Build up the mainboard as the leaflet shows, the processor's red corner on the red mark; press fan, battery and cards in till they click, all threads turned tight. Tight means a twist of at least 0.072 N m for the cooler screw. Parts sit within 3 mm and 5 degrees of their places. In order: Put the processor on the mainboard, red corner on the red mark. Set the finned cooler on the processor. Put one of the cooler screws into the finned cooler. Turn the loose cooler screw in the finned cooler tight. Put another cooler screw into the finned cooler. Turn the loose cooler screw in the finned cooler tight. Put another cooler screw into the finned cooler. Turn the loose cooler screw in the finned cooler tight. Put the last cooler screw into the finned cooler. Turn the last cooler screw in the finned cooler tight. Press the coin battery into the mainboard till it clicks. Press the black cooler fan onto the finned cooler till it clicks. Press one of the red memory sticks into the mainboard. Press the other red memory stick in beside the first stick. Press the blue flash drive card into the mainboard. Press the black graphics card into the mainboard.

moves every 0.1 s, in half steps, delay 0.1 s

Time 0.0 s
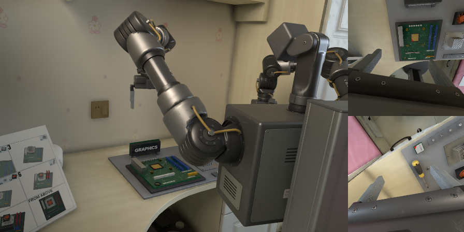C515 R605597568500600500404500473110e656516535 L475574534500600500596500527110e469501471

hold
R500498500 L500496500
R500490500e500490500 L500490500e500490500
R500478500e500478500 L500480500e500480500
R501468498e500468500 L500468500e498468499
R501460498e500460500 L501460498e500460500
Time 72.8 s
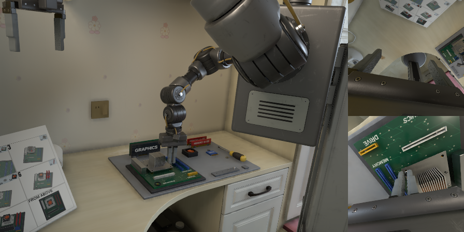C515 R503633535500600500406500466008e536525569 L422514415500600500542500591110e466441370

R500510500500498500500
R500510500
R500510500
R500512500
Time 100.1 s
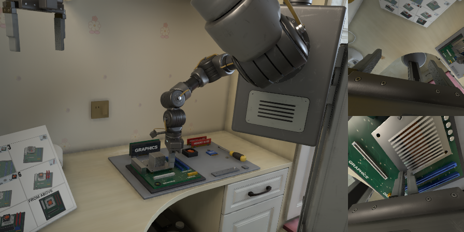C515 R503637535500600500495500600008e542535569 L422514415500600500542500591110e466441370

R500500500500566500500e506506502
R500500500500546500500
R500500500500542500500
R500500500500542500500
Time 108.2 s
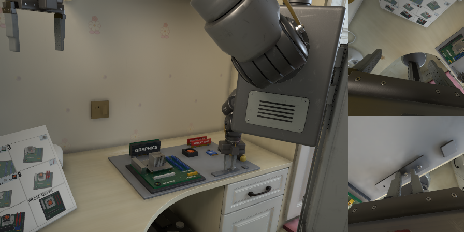C515 R569642546500600500598500519022e599531585 L422514415500600500542500591110e466441370

hold
hold
hold
hold
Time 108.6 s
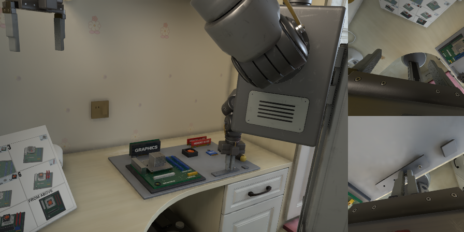C515 R569642546500600500598500519008e599531585 L422514415500600500542500591110e466441370

R500500500500500500497
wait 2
R500484500
R497468498500496500500
R473460492502478501500
R446466485500456500500
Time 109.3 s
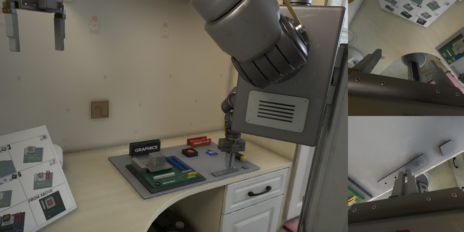C515 R568637546500600500597500524008e599529585 L422514415500600500542500591110e466441370

R418476479500432500500
R406484475500414500500
R408488476501404498500e393508492
R414490478501402498500e397502487
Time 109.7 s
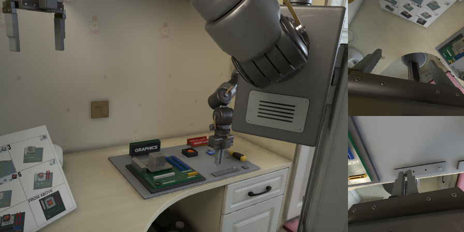C515 R551633541500600500571500570008e582531585 L421514415500600500542500591110e466441370

R418492479500402500500e406498485
R422494477500402500500
R426494479500404500500
R427492480500402500500
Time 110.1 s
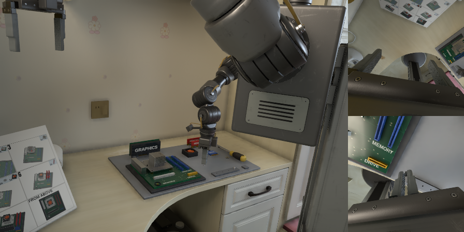C515 R537632537500600500520500598008e568531582 L422514415500600500542500591110e466441370

R429492481500402500500
R427492480500402500500
R427494480500402500500e429488471
R427494480500402500500e428484469
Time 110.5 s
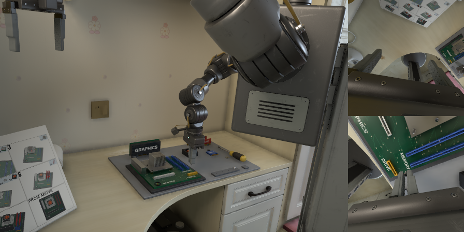C515 R521631533500600500449500586008e551529576 L422514415500600500542500591110e466441370

R426494479500400500500e430480467
R424492478500402500500
R421492478500402500500
R417492477498400499500
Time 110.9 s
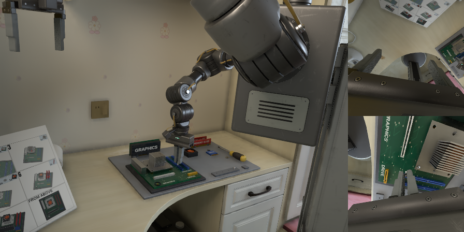C515 R506629528500600501406500535008e537526569 L421514415500600500542500591110e466441370

R410492477500402500500
R406496475500406500500
R415504476500422500500
R433512482500444500500
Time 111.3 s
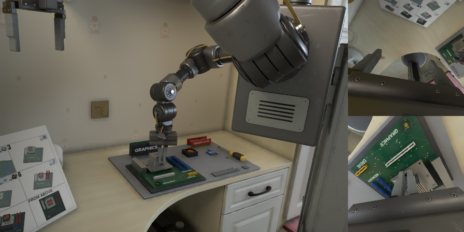C515 R489629524500600500403501475008e524523558 L421514415500600500542500591110e466441370

R460516490499468502500
R485516496
R500512500
hold
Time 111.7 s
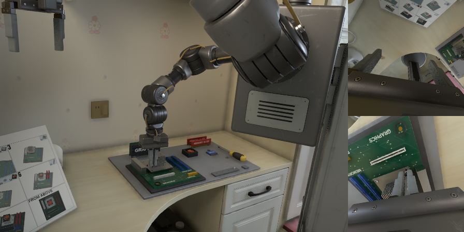C515 R484632522500600500408500461008e520524554 L421514415500600500542500591110e466441370

hold
hold
hold
R500504500
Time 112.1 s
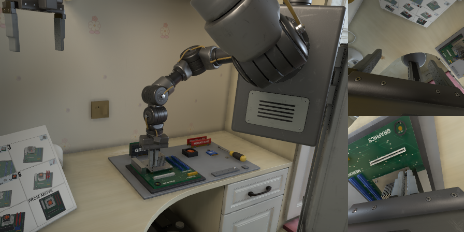C515 R484632522500600500408500461008e520524554 L421514415500600500542500591110e466441370

R500508500
R500510500
R498510499
R499510502
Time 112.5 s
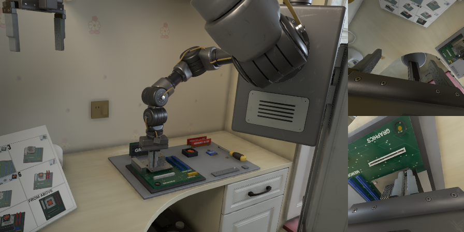C515 R484634522500600500408500461008e520525553 L422514415500600500542500591110e466441370

R499510502
R500510500
R501510498
R500510500
